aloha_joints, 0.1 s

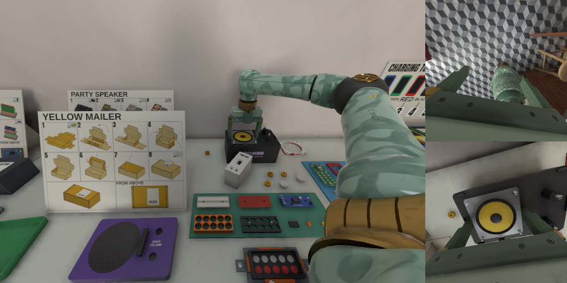R joints -34 109 42 81 134 -101 78, 500 -540 920, 1 0 -100, -68 -73 0, 102. L joints 64 137 -56 135 139 -87 64, 239 479 958, 1 0 -100, 57 -82 1, 110. Torso joints 213. Base. Head -44 34. Camera 187 -62 1264, 60 -58 -56, -69 -72 0
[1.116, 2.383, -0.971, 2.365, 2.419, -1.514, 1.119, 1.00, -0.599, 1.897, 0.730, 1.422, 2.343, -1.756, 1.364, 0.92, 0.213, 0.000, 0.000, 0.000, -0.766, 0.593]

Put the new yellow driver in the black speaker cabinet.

[1.116, 2.382, -0.971, 2.364, 2.418, -1.514, 1.119, 1.00, -0.596, 1.894, 0.729, 1.424, 2.343, -1.759, 1.367, 1.00, 0.213, 0.000, 0.000, 0.000, -0.766, 0.593]
